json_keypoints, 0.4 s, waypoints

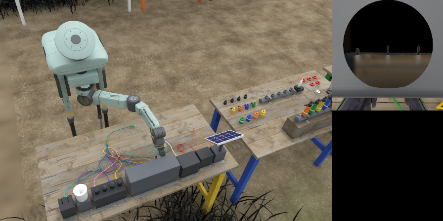R 866 303 882, 22 0 -98, 0 -100 0, 24. Base. Camera 1774 -197 2399, -62 34 -71, 42 90 7
{"arm": {"points": [840.1, 302.2, 999.1, 866.1, 324.8, 882.0, 866.1, 280.7, 881.8]}, "base": [0.0, 0.0, 0.000]}

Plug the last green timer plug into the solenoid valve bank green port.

{"arm": {"points": [837.0, 302.5, 1004.0, 862.9, 325.8, 886.9, 862.8, 280.0, 886.8]}}
